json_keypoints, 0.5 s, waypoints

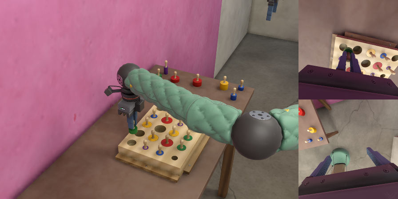R 635 -274 317, 0 0 -100, 14 -99 0, 110. L 811 603 129, 0 0 -100, 14 -99 0, 13. Camera 157 1380 942, 49 -66 -57, -81 -59 -1
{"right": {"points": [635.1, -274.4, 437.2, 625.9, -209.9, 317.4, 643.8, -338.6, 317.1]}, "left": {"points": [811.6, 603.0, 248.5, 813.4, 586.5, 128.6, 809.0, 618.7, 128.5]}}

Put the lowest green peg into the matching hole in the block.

{"right": {"points": [635.6, -274.8, 437.1, 626.3, -210.2, 317.2, 644.3, -338.9, 316.9]}, "left": {"points": [804.7, 623.2, 213.0, 805.8, 613.5, 93.0, 803.0, 633.4, 93.0]}}
